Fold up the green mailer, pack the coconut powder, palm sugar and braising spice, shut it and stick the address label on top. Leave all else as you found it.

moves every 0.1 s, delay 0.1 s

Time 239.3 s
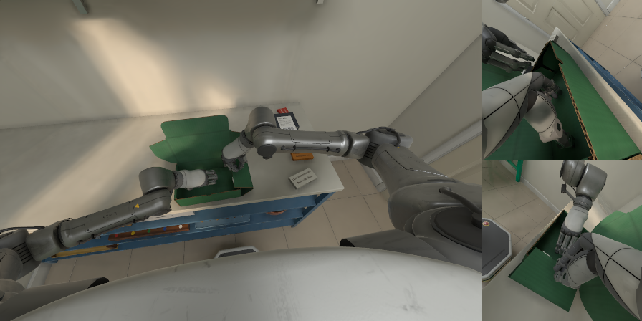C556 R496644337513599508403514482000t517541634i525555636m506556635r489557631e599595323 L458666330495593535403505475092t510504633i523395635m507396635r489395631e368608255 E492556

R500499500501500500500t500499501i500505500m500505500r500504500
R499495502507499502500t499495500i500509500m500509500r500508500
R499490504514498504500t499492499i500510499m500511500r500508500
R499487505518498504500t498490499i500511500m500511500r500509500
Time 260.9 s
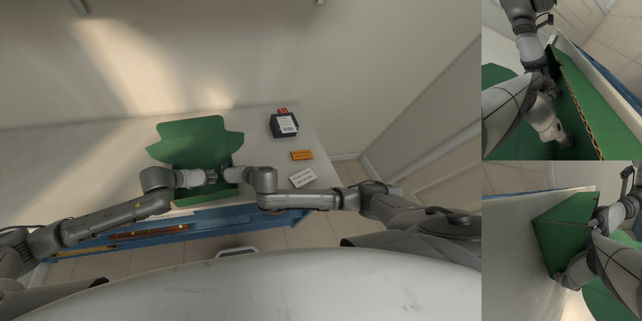C556 R491663347491562578403512480005t517539633i524562634m506560636r489558632e602621296 L458667331495593536403505476091t510503633i523396635m507396635r489395631e368608256 E492556

R501511501507498502500t501513496i499496499m500495497
R501514501508498502500t501513496
R502514501508498503500t501513496
Rt501514495
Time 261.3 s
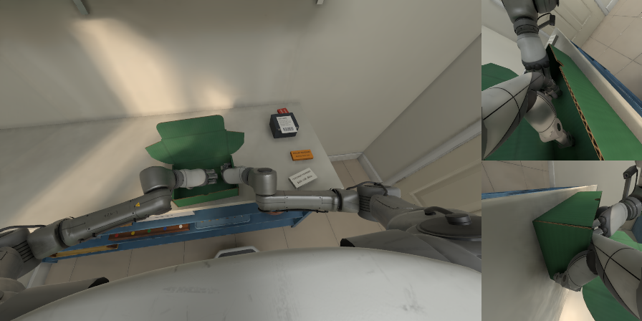C556 R490663347492560579403512481006t516538634i524560633m506559635r489557631e602622295 L458667332495593536403505476090t510503633i523396635m507396635r489395631e368608256 E492556

Rt501514495
Rt501514495
Rt501514495
Rt501514495
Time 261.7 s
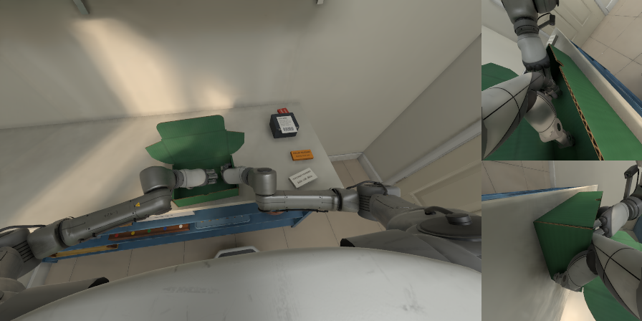C556 R491664347492561579403513481006t516538633i524560633m506558634r489557631e602622296 L458667332495593536403504476090t510502633i523396635m507396635r489395631e369608256 E492556

Rt501514495
R502512502509498504500t501514495
R502512502510498503500t501514495
R502513502511498503500t501514496
R502515502512498503500t501514496
R503515501511499503500t501515496
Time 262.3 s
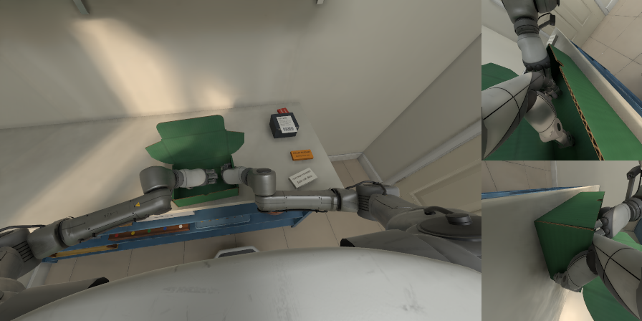C556 R490663347493559580403515481006t516537633i524560633m506558634r489557631e601622296 L458666332495593536403504476090t510502633i523396635m507396635r489395631e369608256 E492556

R503516501t501514495
Rt501514495
Rt501514495
Rt501514496
Rt501514496
Rt501514495
R502515501506499505500t500507498i500499500m500498500
R502512501503499505500t500500499i500499500m500499500
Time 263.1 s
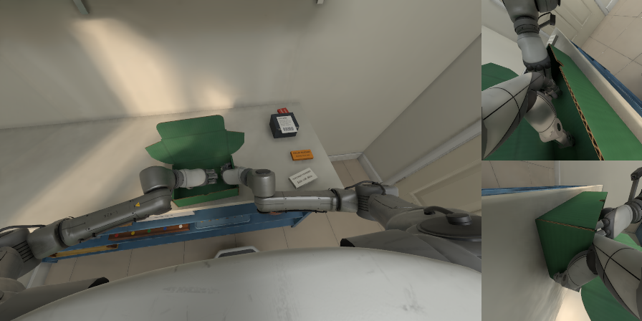C556 R491663347494557582403518481005t517538633i524561634m506559635r489557631e601622296 L458666332495593536403504476090t510502633i523396635m507396635r489395631e369608256 E492556

R502508501502499505500t500499500i500501500m500501500r500501500
R502503503503499504500
R502498504503499502500t500501500i500502500m500502500r500502500
R502495504501499502500t500500499i500502500r500502500
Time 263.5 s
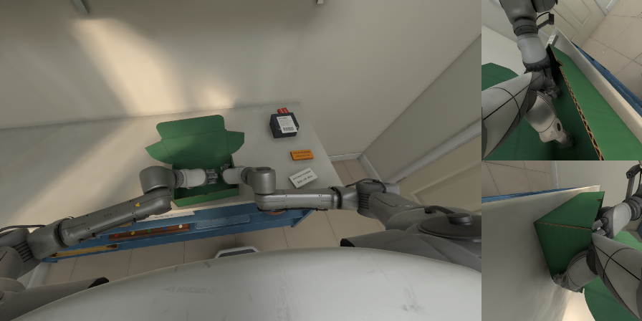C556 R491664347494562578403515480009t516536634i524562634m507560635r489558631e601621297 L458666332495593536403504476090t510503633i523396635m507396635r489395631e369608256 E492556

R501495503500498502500t499496500i500505501m500505500r500505500
Rt499491500i500510501m500509499r500509500
R500493499500499498500t499497501i500505501m500508500r500507500
R500486497498501494500t499496501i501506501m500507501r500510500
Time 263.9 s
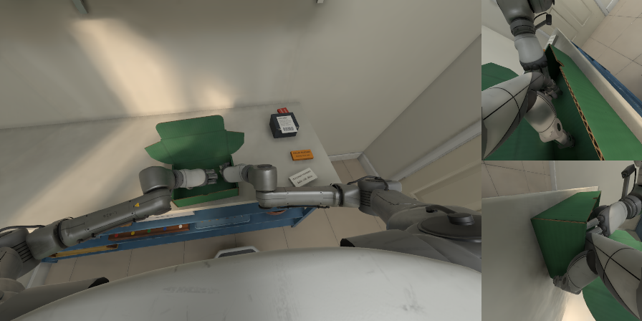C556 R491662347492563577403514479022t515531633i524570635m507568634r489565631e602619298 L458666331496593536403505476091t510503633i523396635m507396635r489395631e368608255 E492556

R499481497494502493500m500505501r500508501
R500483496488502495500
R501485496483503497500r500502500
R501485496482503497500t500499500
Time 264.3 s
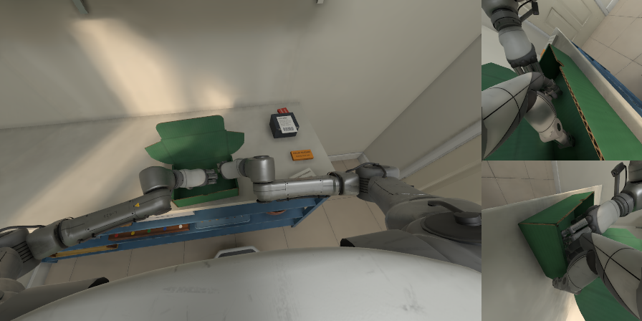C556 R491656346500572569404520479029t515528634i525574636m507574635r489574632e600614307 L458666331495593536403505476091t510503633i523396635m507396635r489395631e368608255 E492556

R500485496482503497500
R501486496482504498500
R502486496481504498500
R502486495481503498500
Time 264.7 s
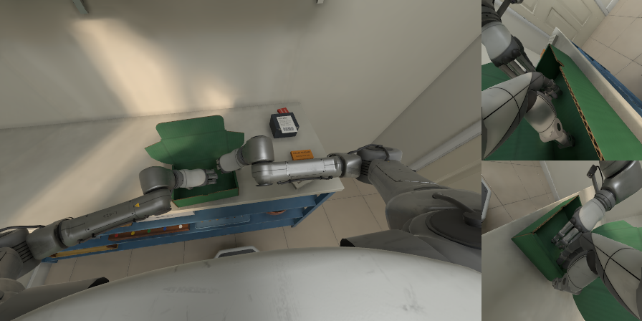C556 R492650343505587549404518479030t515528634i525574636m507574635r489574631e599605316 L458666331495593536403505476091t510503633i523396635m507396635r489395631e368608255 E492556

R502486495482503498500
R502488495482503498500
R503488496481503498500t501504500i500496500m500496500r500497500
R504489496481503497500t501506500i500495500m500495500r500496500
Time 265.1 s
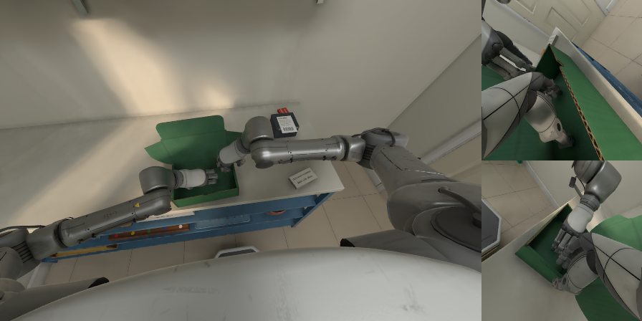C556 R493645340510596525403515479030t515528634i525574636m507574635r489574631e598595323 L458666331495593536403505476091t510503633i523396635m507396635r489395631e368608255 E492556

R502491497486502498500i500494500m500495500r500496500
R500496498493501499500t501505500i500494500m500495500r500496500
Rt501504500i500494500m500495500r500496500
R499502499t501504500i500494500m500494500r500496500
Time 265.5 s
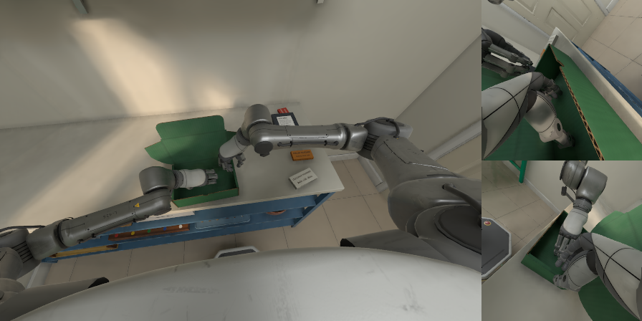C556 R494642338513599508403514479015t516535634i525566636m507567636r489568631e597590327 L458666331495593536403505476091t510503633i523396635m507396635r489395631e368608255 E492556

Rt501504500i500494500m500494500r500495500
R499502499t501504500i500494500m500494500r500495500
R499501500t501504500i500494500m500494500r500495500
R499501500t501504500i500495499m500495499r500495500
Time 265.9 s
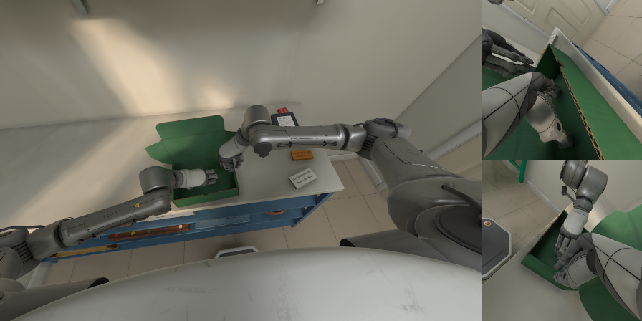C556 R493643338513599508403514479003t517540634i525559636m507559636r489562631e596590327 L458666331495593536403505476091t510503633i523396635m507396635r489395631e368608255 E492556

Rt501504500r500495500
Rt501504500m500498500r500495500
Rt500506498i499496499m500498500
Rt502516494i497490497m500495498
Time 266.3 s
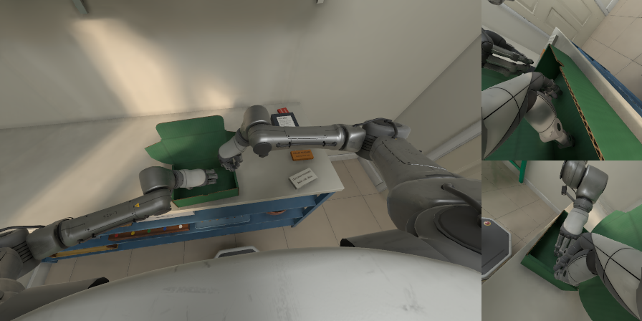C556 R493643338513599508403514479000t517544635i525555635m507555635r489556631e596590327 L458666331495593536403505476091t510503633i523396635m507396635r489395631e368608255 E492556

Rt502518492i497489495m499494497
R500502500t501509497i499494498m500498499
R500505500t500502499i500498499m500501500
R500507500t500501499m500501500
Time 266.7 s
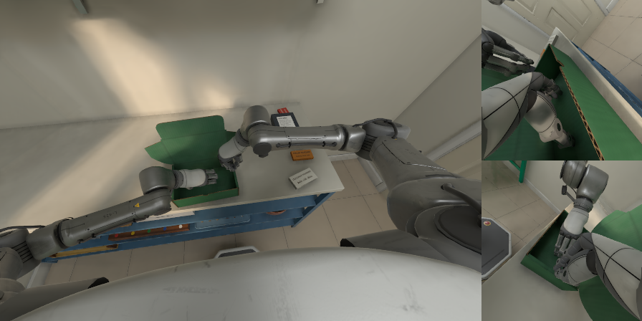C556 R493644338513599508403514479000t518546634i525555636m506554635r489555631e596590327 L458666331495593536403505476091t510503633i523396635m507396635r489395631e368608255 E492556

R501507500t500501499m500499500
R501507500m500499500
R501507500
R500506500
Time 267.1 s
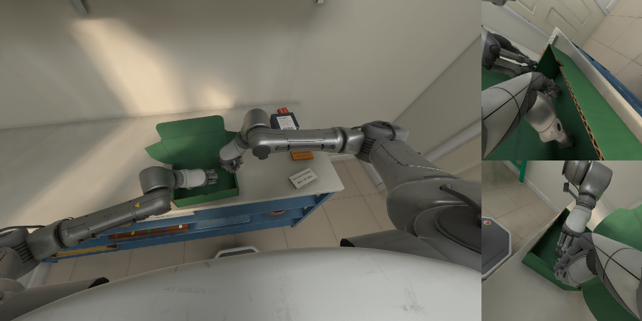C556 R493647338513599508403514479000t518544634i525555635m507554635r489555631e596592326 L458666331495593536403505476091t510503633i523396635m507396635r489395631e368608255 E492556

R501508500
R501510500
R502512501i500501500
R503515501t501504499
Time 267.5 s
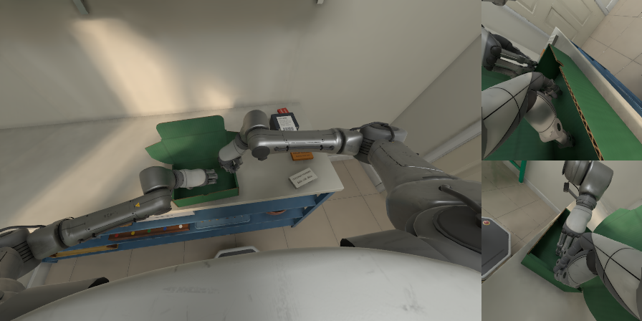C556 R492647338512599508403513479000t517542634i524551634m506553635r489555631e596593327 L458667332495593536403504476090t510503633i523396635m507396635r489395631e368608256 E492556

R504517502
R504517502t501504499i501504502
R505517502t501505498
Rt501505498
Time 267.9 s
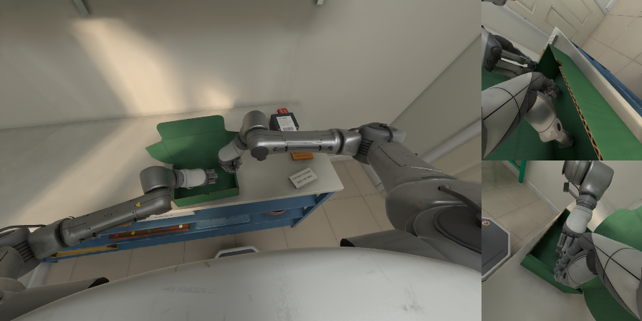C556 R492648338512599508403513479000t517540635i524549633m506552634r489555631e595593327 L458667332495593536403504476090t510502633i522395635m507396635r489395631e369608257 E492556

Rt503516494i500501500m500499499
Rt505527489i499495497m500496498
Rt506531486i498492496m499495497
Rt506530487
R507513502
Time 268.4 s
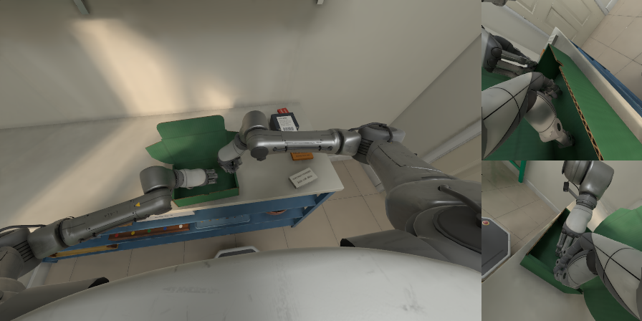C556 R492648338512599508403513479000t517542633i525549632m506550633r489555631e595593327 L458666332495593536403504476090t510502633i522395635m507396635r489395631e369608257 E492556

R507507501
R506501501
R505496500t503528487i495489495
R503491499t502522490i496490496m500500499r500502500
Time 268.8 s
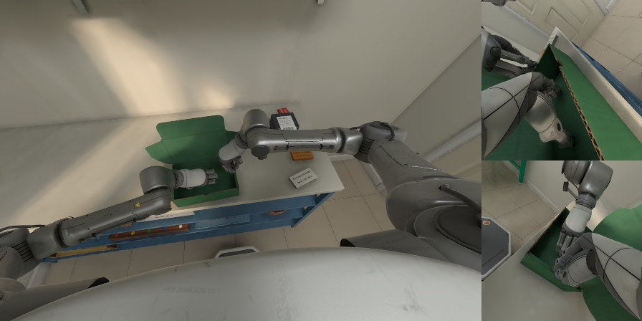C556 R493647338513599508403514479000t518547633i526553634m505550632r489555631e596592327 L458666331495593536403504476091t510503633i523396635m507396635r489395631e369608256 E492556

R501487499t499503498i500504500m501511502r500509501
R500486499t497484501i503517500m501525504r500521501
R500486499t496479502i500521500m501528504r500517500
R500490500t496479502i500515500m501517501r500509499
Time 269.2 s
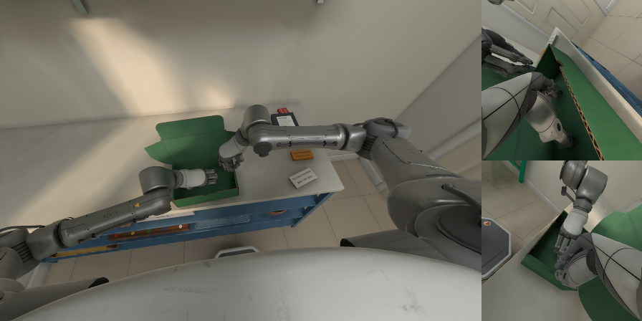C556 R493642338513599508403514479012t517539633i525566635m506568636r489570632e596590327 L458666331496593536403505476091t510503633i523396635m507396635r489395631e368608255 E492556

Ri500509500m500506499r500506499
R500499500i500504500
hold
hold
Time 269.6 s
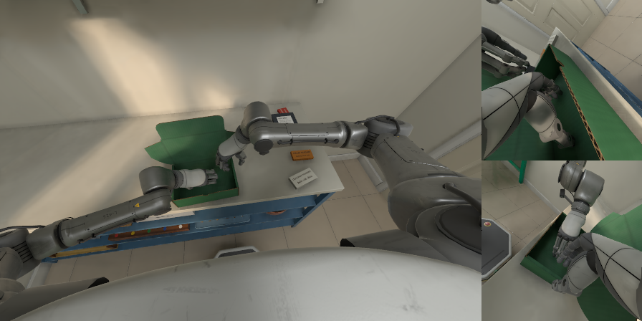C556 R493640338513599508403514479039t514524635i525578635m506579635r489579631e596589328 L458666331495593536403505476091t510503633i523396635m507396635r489395631e368608255 E492556

R509488500501506504500t500498500i500501500m500501500r500502500
R517476501502513508500t499495500i500505500m500505500r500505500
R522471502504516510500t499492499i500508500m500508500r500508500
R521472503504516510500t498490499i500510500m500510500r500510500
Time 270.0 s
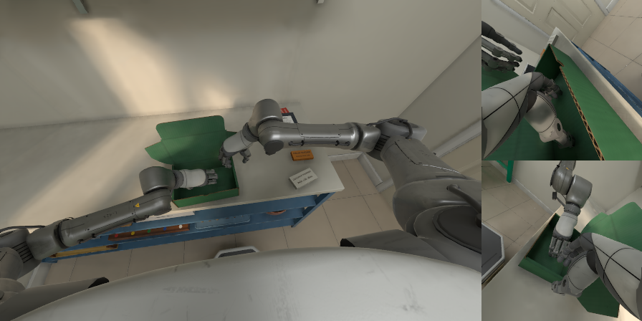C556 R497634338507599509401507490046t514520634i525582635m506582635r489582631e603588325 L458666331495593536403505476091t510503633i523396635m507396635r489395631e368608255 E492556

R519472504504516510500t498489500i500510500m500510500r500510500
R517473506503517510500t498489500i500510500m500510500r500510500
R516475508503517510500t498489500i500511500m500510500r500511500
R514478511504517510500t498490500i500511500m500511500r500511500
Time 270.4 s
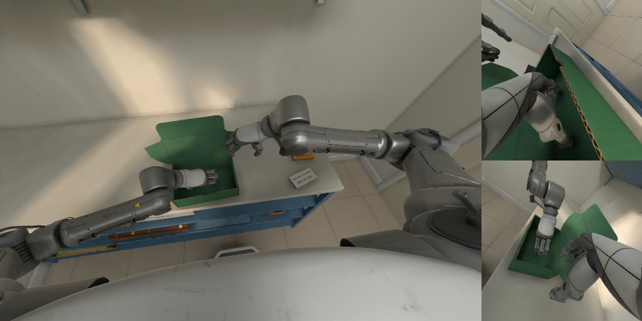C556 R504622341495599514401493514073t511507634i525595636m506595635r489596631e615588316 L458666331495593536403505476091t510503633i523396635m507396635r489395631e368608255 E492556

R510480514504517510500t498490500i500510500m500511500r500510500
R507482516504516509500t498490499i500508500m500511500r500509500
R503485518504516509500t499492499i500507499m500508500r500507500
R499487520504517509500r500505500
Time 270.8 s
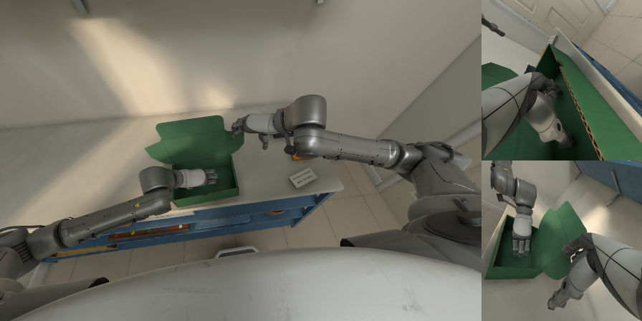C556 R508614347486597521409479535101t509493634i525609636m506610636r488609631e620592308 L458666331495593536403505476091t510503633i523396635m507396635r489395631e368608255 E492556

R495489521504517509500
R492491520505517508500
R487493518505517508500
R482495515505518508500
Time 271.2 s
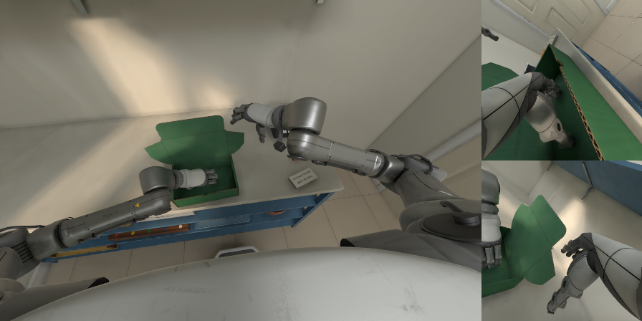C556 R505609355480593531423465554104t509490633i525612635m506612636r488613631e615602305 L458666331496593536403505476091t510503633i523396635m507396635r489395631e368608255 E492556

R477497513505518508500
R473497510506517507500
R469498508506517507500
R466500506506517507500e442528497
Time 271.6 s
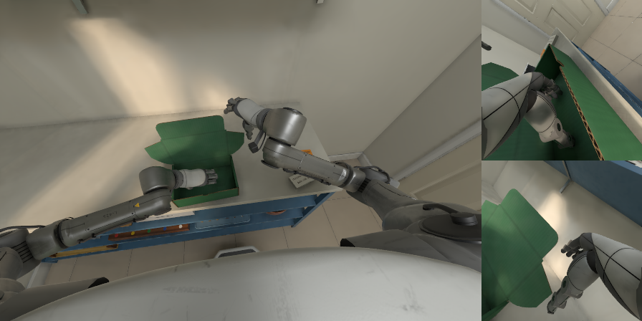C556 R496608361479588542443454568104t509490633i525612635m506612636r488613631e598617305 L458666331495593536403505476091t510503633i523396635m507396635r489395631e368608255 E492556

R463501504506518507500e440524496
R461502503506517506500
R459503502506517506500
R460505501506516506500e446508498
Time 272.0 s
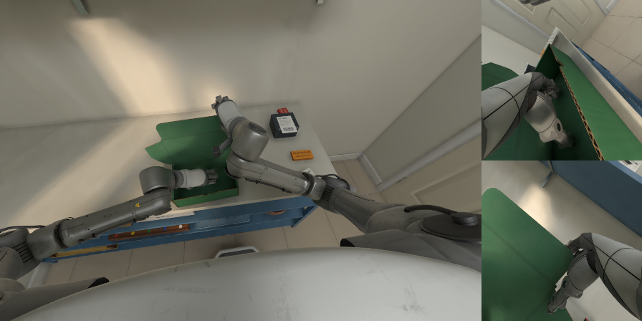C556 R481608363482583554466444576104t509490633i525612635m506612636r488613631e574628303 L458666331495593536403505476091t510503633i523396635m507396635r489395631e368608255 E492556

R468508503503513504500e464498507
R479512506500508502500e479495507
R490512506501504502500e492499501
R497511503504501502500
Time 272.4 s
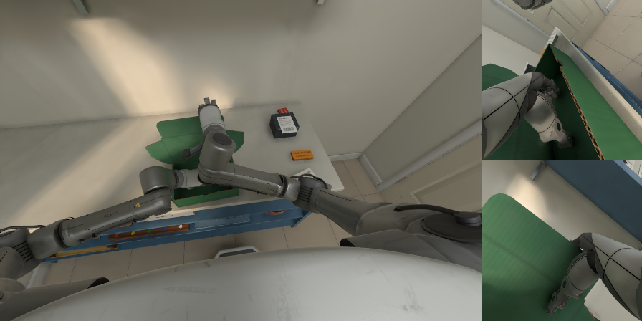C556 R469612365487580559482440578104t509489633i525612635m506612636r488613631e557629303 L458667331495593536403504476090t510502633i523395635m507396635r489395631e369608255 E492556

R501508501509500502500
R501505500514500503500
R501507499516500503500t500502501e514508487
R501512499516499503500e515508486
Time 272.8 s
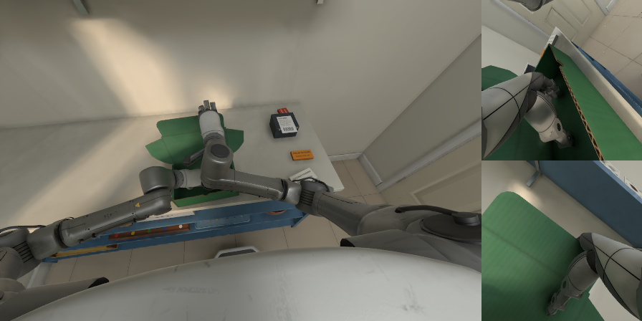C556 R469613366485570570486429569104t508486632i525613634m506612636r488613631e559630301 L458667331495593536403504476090t510503633i523396635m507396635r489395631e368608256 E492556

R502517499514499503500t501506502i499498501
R502522499511499502500t501506502
R501523499509500501500t500501501
R502521498t500499500i500499500
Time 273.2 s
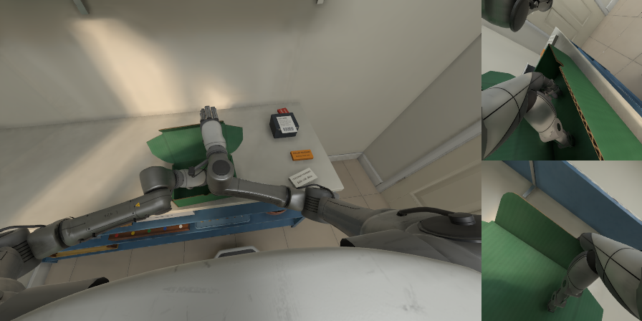C556 R469617365482557580488418556104t509492634i524612635m506612636r488613631e564633297 L458667332495593536403504476091t510503633i522396635m507396635r489395631e369608256 E492556

R502520497t500498500
R502519497t500499500
R502521497499500499500
R502517497498500499500i500498501
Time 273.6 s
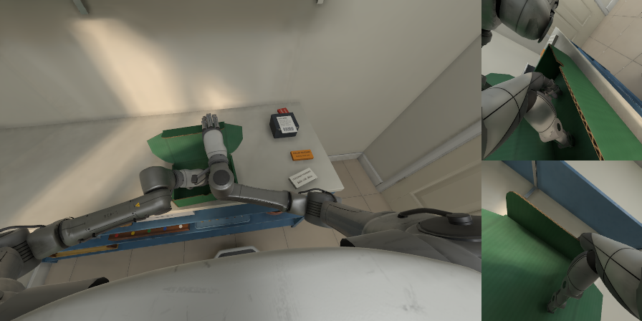C556 R469625364482555582489416554104t509490633i524611635m506612636r488613631e566634294 L458667331495593536403504476091t510503633i522396635m507396635r489395631e369608256 E492556

R501493498503500500500i500497501e502498504
R501467499508500502500i500493502e501494512
R503454494509500502500i500494501e500494511
R504454486507500501500e499497505
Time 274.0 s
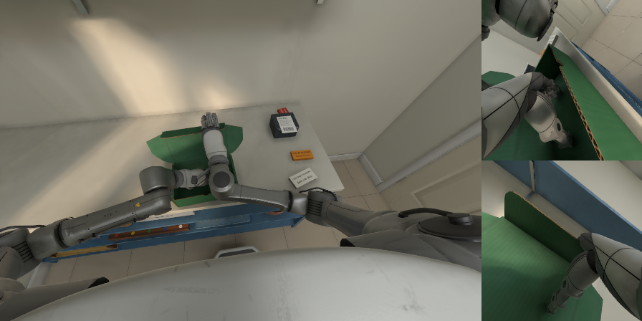C556 R469618362481550585490413549104t509490633i525608636m506612636r488613631e566634294 L458666331495593536403505476091t510503633i523396635m507396635r489395631e368608256 E492556

R506457478504500501500i500499500e497500500
R507462474i500503500e495502497
R505477482i500504500
Ri500505499
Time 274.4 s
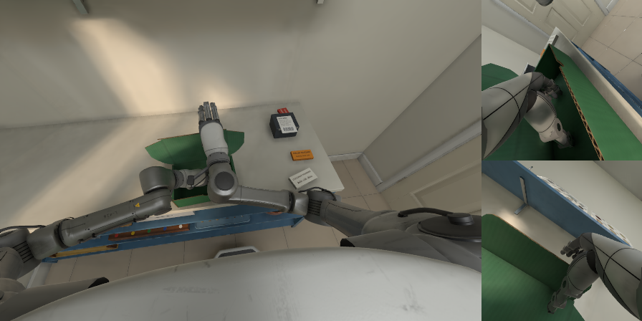C556 R472602353480546587490411545104t509490633i525609636m506612636r488613631e565634295 L458667331495593536403504476091t510503633i523396635m507396635r489395631e369608255 E492556

hold
hold
R506492496 L499503499
R512485492 L499496499
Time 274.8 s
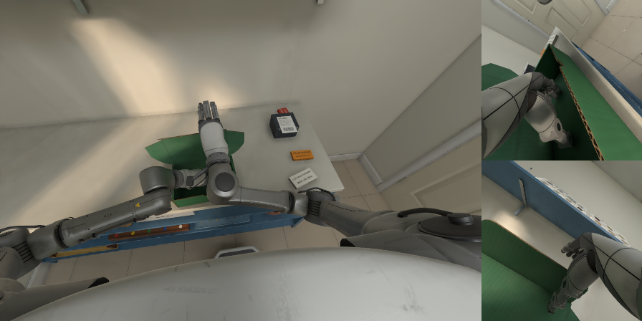C556 R472601353481546587490411545104t509490633i525612635m506612636r488613631e565634294 L458666331495593536403504476090t510502633i523395635m507396635r489395631e369608255 E492556

R515481490 L500489499
R518484490499500500500t501504501i500498501m500499500r500498500 L500480498501500500500t500497501i501505501m500502500r500509500
R526502497495499498500t501507501i500495501m500495500r500495500e525498497 L498466493502504501500t500487501i500510501m500505500
R536523506491498497500t501509501i500492501m500492500r500492500e543496494 L494455487503507502500t500498500i500501500m500501500r500499500
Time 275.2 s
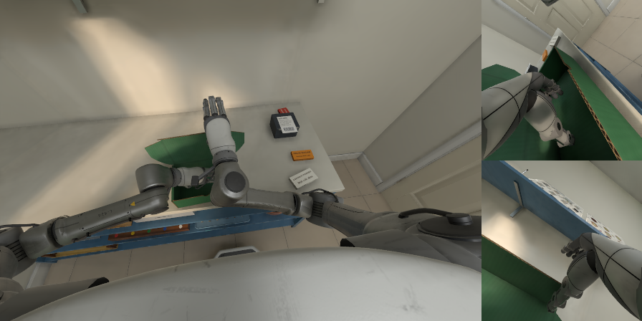C556 R478595349480547586490412546103t509493634i525611635m506612635r488612631e567634293 L458661330495593536403504476086t510500634i524398636m507397635r489400632e367606255 E492556

R541533513489497496500t502509500i500491500m500490500r500490500e552493491 L486452484503509502500t500499500i500501500m500503500r500498500
R542535514488497496500t500503500i500492500m500495500r500495500e552491489 L478456482503510502500t500499499i501503499m500505500r500502500
R541533514487497496500t500502500i500498500m500495500r500495500e551487490 L468463481504510502500t501493500i500508500m500509500r500508500
R541533513486497496500t500499500i500502500m500500499e550483491 L460470480503510501500t502490500i500510500m500510500r500510500
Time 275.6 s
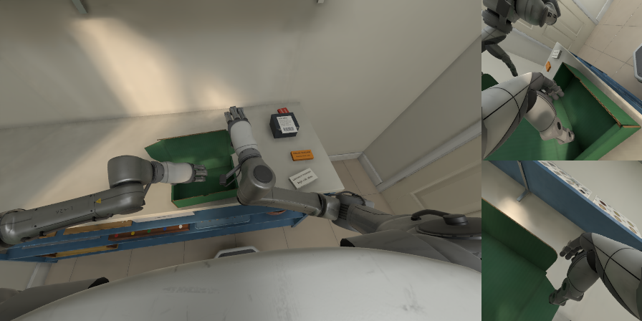C556 R494609354480562576482421559084t510501634i524600636m506602635r489602631e586632289 L450642324498591541401502489074t511494634i525404635m507403635r489402632e357589254 E492556

R541530511486497496500t500508500i500499500m500498500e548480492 L457477481503510501500t502490500i500510500m500510500r500511500e475420478
R541529509487497495500t500499499i500501499e546477493 L456483482502509501500t502490500i500511500m500511500r500511500e483407487
R538525506488497496500t500500499i500498499m500498500e541477493 L458487485502508501500t502491500i500510500m500511500r500511500e492412492
R536522503489497496500t500507500i500496500m500496500e536477493 L460489488501506500500t501492500i500505500m500505500r500505500e499425492
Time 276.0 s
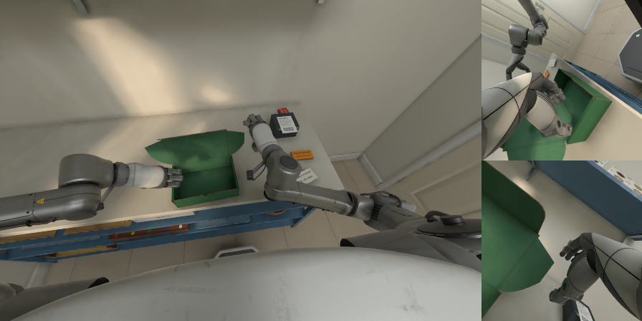C556 R511622358481576562474435572080t511504634i524600636m506600635r489599631e607624286 L433634316502589545400501502048t513482634i525417636m506417635r489416632e347557246 E492556

R533519500489498496500t500501500i500498500m500499500e533476494 L463491488501506500500t500498500i500505500m500505500r500505500e504439493
R530516497490498496500e529476495 L466492490501505501500t500497500r500504500
R527514496491498497500e525478495 L470493491501504501500t500493499i500506499m500503499
R525513496492498497500e523478496 L473495491501504501500t500500499i500501500m500501500
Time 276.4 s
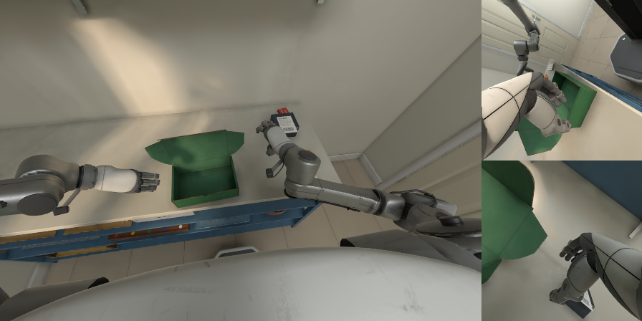C556 R524630358483586549469448580077t511505634i524598635m506598635r489599631e621614283 L418630312506588547401501511036t514476634i525424636m506423635r489423632e347531241 E492556

R526512495491498497500t500499500 L472494491501505500500t500499500i500501500m500501500e500494480
R533514490489497495500 L463493488501507500500t500502500i500498500e500494474
R542517485486497494500 L458491486501508500500t500500501
R547517480484497494500 L471492491501506500500
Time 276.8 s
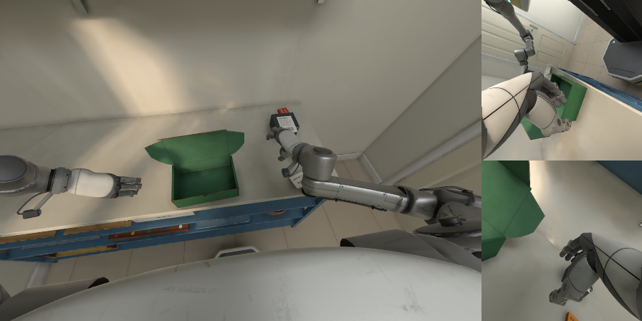C556 R537637355487593536463462585079t511504634i524598635m506598635r489599631e632603280 L405628308509587549402500518034t514475634i525425635m506424635r489423632e348527232 E492556

R548515478484497494500 L488496496m500499500
R547515477484497494500 L498499500
R545515477484497494500
R540519478486497494500
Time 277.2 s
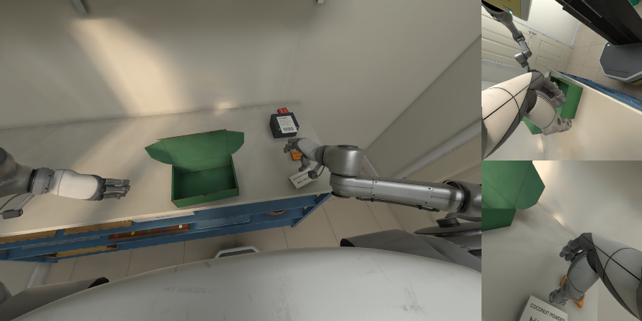C556 R556644345494599513457485589079t511504634i524598635m506598635r489599631e645582275 L400626306511587549403500522035t514475634i525424635m506424635r489423632e348525229 E492556

R533521482489498495500
R519515489493499497500
R507505495
Re499497504
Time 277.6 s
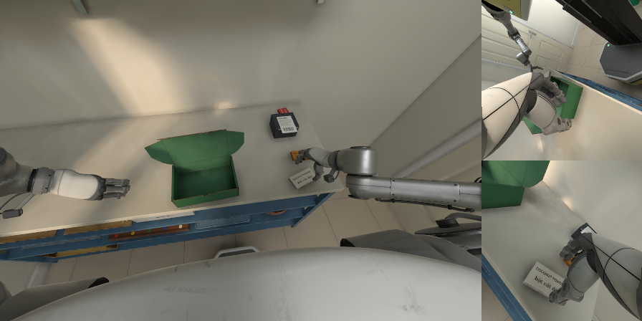C556 R567651339500600500454500589079t511504634i524598635m506598635r489599631e650569272 L400626306511587549402500522035t514475634i525424635m506423635r489423632e348525229 E492556

hold
hold
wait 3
R500499498 L500499498
hold
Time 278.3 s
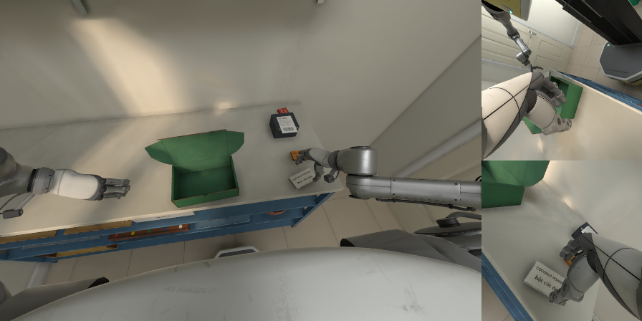C556 R568651339500600500454500589079t511504634i524598635m506598635r489599631e650568273 L400626306511587549402500522035t514475634i525424635m506423635r489423632e348525229 E492556

hold
hold
R501515498
R502529496
